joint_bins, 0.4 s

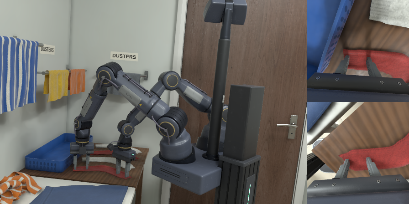R joints -60 79 -5 77 -8 41 -30, 309 238 14, 0 1 -100, 99 11 0, 46. L joints 18 49 -5 90 -27 36 -29, 488 355 14, 0 0 -100, -49 -87 0, 46. Torso joints 540. Base. Camera -678 1130 552, 67 -73 -13, -73 -68 8

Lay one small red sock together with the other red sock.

130 129 128 125 128 130 126 83 125 127 127 132 128 126 131 83 128 128 128 128
